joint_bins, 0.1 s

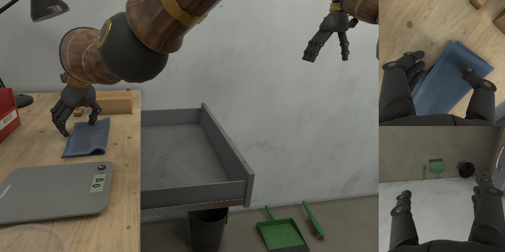R joints 53 0 62 0 -114 -90, 699 -237 454, 0 0 -100, 0 100 0, 126, tips 0 -75 145, 23 74 147, 0 74 147, -23 74 147. L joints 34 34 47 19 -69 105, 623 636 269, 23 25 -94, 59 -80 -7, 70, tips 0 45 145, 23 -42 146, 0 -43 147, -23 -42 147. Torso joints 916. Camera -113 424 585, 89 -17 -42, -18 -98 2

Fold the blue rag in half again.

128 128 128 128 128 128 255 128 128 128 128 128 128 128 128 128 128 128 128 129 129 124 128 136 124 140 128 128 128 128 128 128 128 128 128 128 128 128 128
